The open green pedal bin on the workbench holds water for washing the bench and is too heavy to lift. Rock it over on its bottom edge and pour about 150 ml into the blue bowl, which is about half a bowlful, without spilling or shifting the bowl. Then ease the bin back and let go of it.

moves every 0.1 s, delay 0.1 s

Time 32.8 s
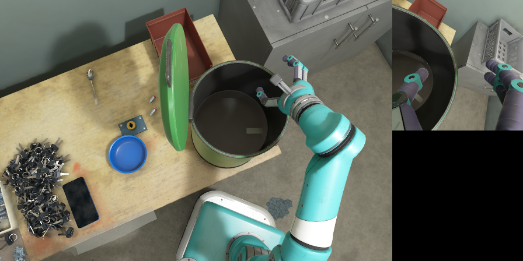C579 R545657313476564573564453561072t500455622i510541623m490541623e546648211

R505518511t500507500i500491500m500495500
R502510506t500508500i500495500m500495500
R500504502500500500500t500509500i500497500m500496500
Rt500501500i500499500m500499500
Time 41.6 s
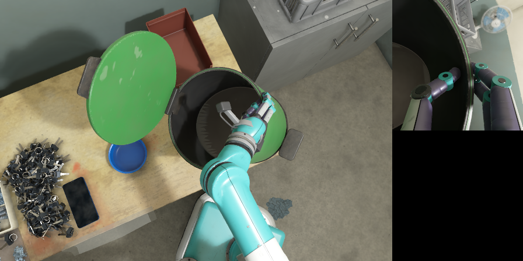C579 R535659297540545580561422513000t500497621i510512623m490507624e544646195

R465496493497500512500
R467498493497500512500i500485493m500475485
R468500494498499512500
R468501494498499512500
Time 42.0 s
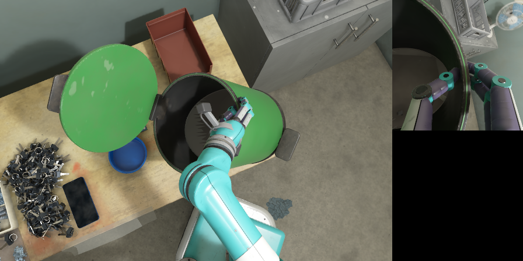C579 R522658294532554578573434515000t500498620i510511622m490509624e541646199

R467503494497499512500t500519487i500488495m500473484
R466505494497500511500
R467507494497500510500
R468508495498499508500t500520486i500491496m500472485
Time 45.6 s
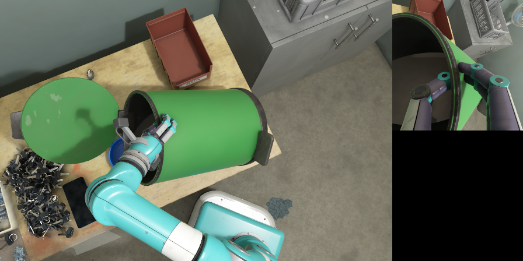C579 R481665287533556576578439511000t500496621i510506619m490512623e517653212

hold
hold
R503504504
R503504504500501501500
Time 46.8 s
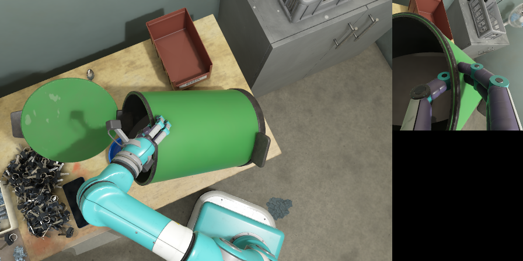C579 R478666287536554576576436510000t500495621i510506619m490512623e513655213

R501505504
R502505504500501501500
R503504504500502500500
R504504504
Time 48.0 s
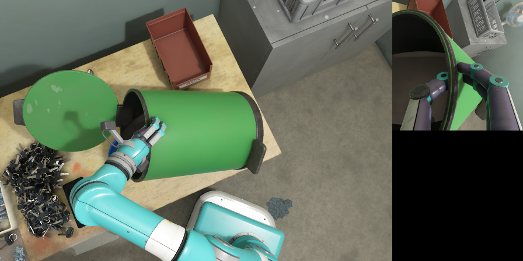C579 R476667287538553576575434508000t500494621i510505619m490511623e510657214

hold
hold
hold
R505503504
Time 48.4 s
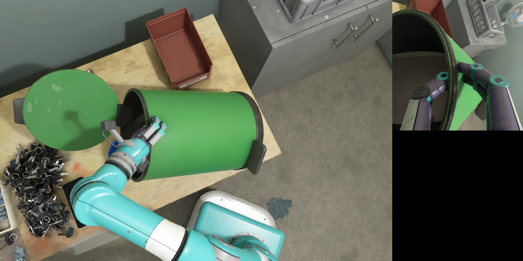C579 R476667287538553576575434508000t500494621i510505619m490511623e510657214

R504503504
hold
R505503505
hold
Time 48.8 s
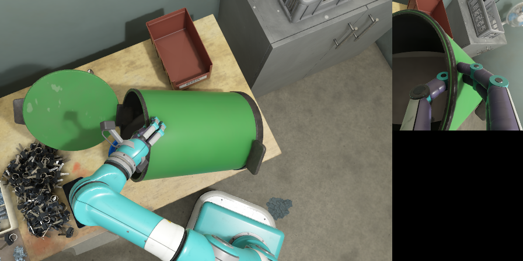C579 R475667287538553576575434508000t500494621i510505619m490511623e510657214

hold
hold
hold
R505503504500500500500
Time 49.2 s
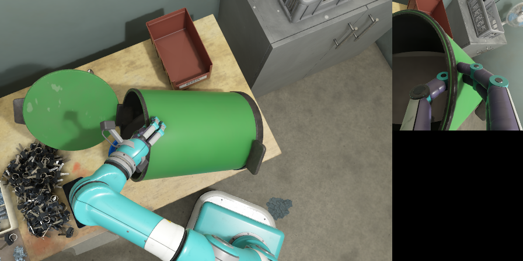C579 R475667287538553576575434508000t500494621i510505619m490511623e510657214

hold
hold
R505503504
hold
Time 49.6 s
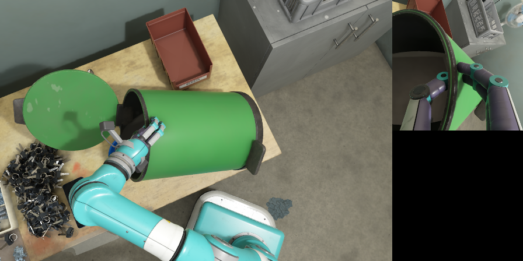C579 R475668287539552576574433508000t500494621i510505619m490511623e509657214

hold
hold
hold
R505503505
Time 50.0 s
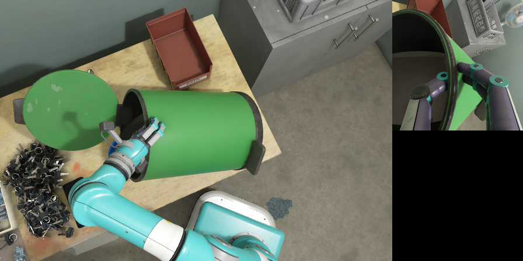C579 R475668286539552576574433508000t500494621i510505619m490511623e509657214

hold
hold
hold
hold
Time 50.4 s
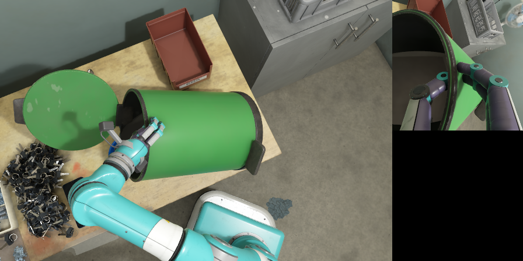C579 R475668287539552576574433508000t500494621i510505619m490511623e509657214

R505503504
hold
hold
hold
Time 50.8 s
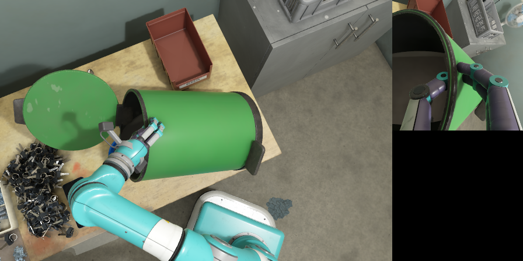C579 R475668286539552576574433508000t500494622i510505619m490511623e509657214

hold
R505503505
hold
hold
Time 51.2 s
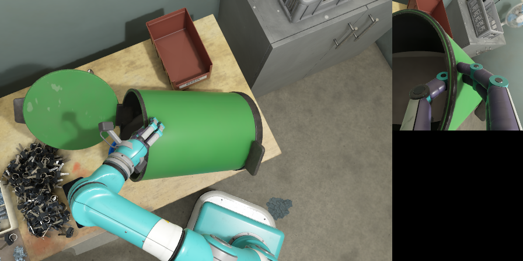C579 R475668286539552576574433508000t500494622i510505619m490510623e509657214

hold
hold
hold
R505503504
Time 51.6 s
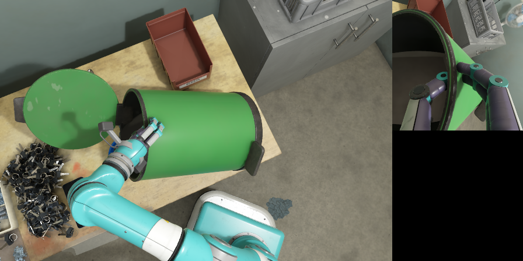C579 R475668286539552576574433508000t500494622i510505619m490510623e509657214

R505503504500500501500
hold
hold
hold
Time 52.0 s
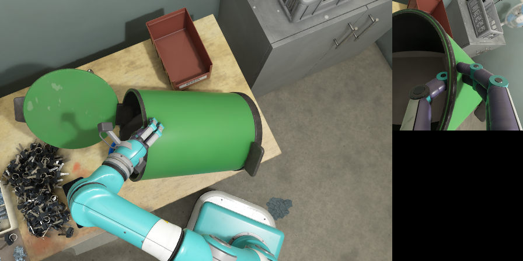C579 R474668286539552576574433508000t500494622i510505619m490510623e509657214

R505503505
hold
hold
hold
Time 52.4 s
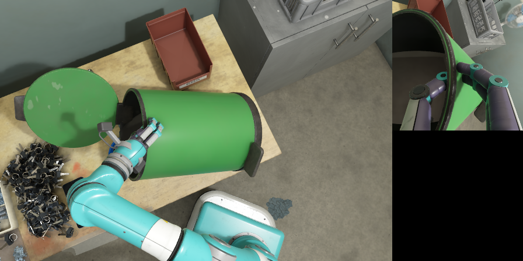C579 R474668286539552576574433508000t500494622i510505619m490510623e508657214

R507502505
R508502505
R510500506499500502500
R512499506499500503500
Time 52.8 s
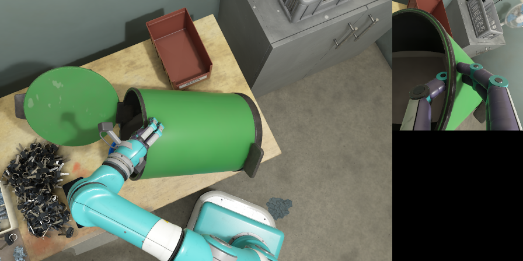C579 R475668286539552576574433508000t500494622i510505619m490510622e509657214

R513499506499500504500
R514498506499500504500
R513499506499500504500
R513499506
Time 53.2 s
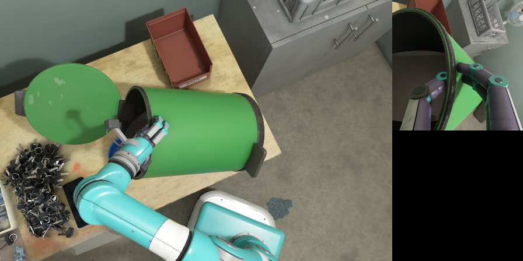C579 R478666287537554575576436509000t500494622i510505619m490510622e512656214

R511500505499500503500
R509501505
R507502505500500502500
hold
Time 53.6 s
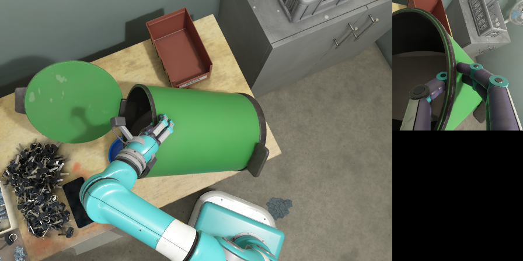C579 R480665288536556575578438509000t500494622i510505619m490510622e514655213

hold
R505503504
R506502504
R508501505499500503500
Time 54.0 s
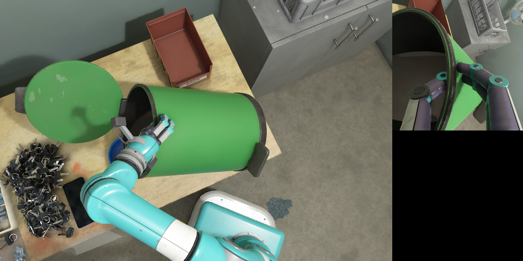C579 R480665288536556575578438509000t500494622i510505619m490510622e514654213

R512500506499500504500
R516498506499500505500
R521497507499500506500
R526496508499500507500
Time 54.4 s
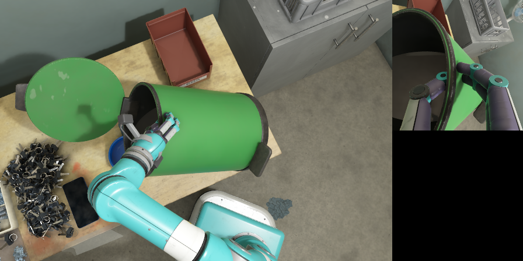C579 R484664289533558575581442510000t500494622i510505619m490510623e517653213

R531495509499499507500
R536495509499499505500
R539495509500498502500
R539497509500498497500i500491496
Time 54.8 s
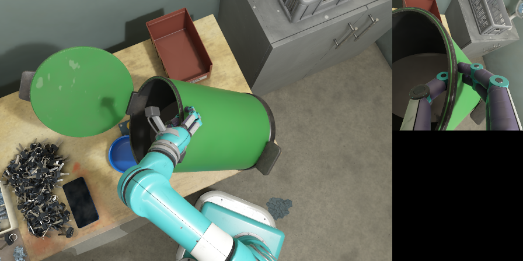C579 R497660291528560575584447511000t500495621i510506619m490510623e527649210

R538498508500498493500
R535500507501498490500i500488494
R532501506501498489500
R530502505501498488500t500521486i500484492m500478489
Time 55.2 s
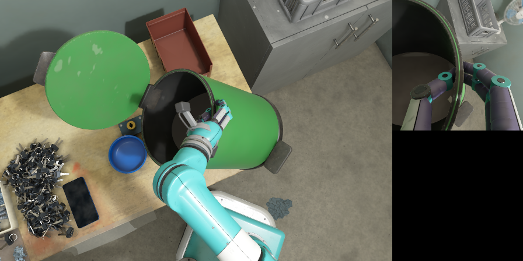C579 R513658294533556576577438512000t500496621i510509620m490509623e535647205

R529502506502498487500
R529503505502498487500t500520487i500481491m500479490
R529504505502498487500
R530504505502499488500i500479488
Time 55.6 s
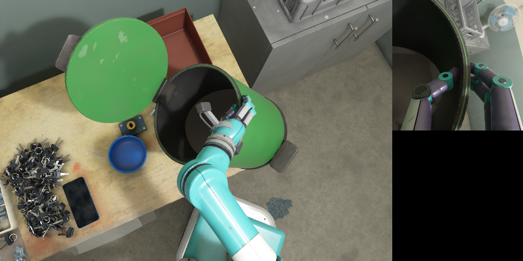C579 R527659296540547579565425512000t500497620i510512622m490507623e541646200

R531505506502499489500
R532506506501498491500t500519488i500476487m500482491
R531506506501498494500
R526506509501495497500
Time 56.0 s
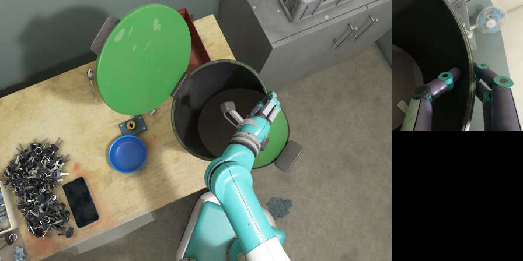C579 R542661299544540580554417511000t500497621i510515623m490506623e544646195

R520505512500493500500
R513503512499491502500t500519488i500475486m500483491
R507501512499489502500
R502500512500488501500t500518489i500472484
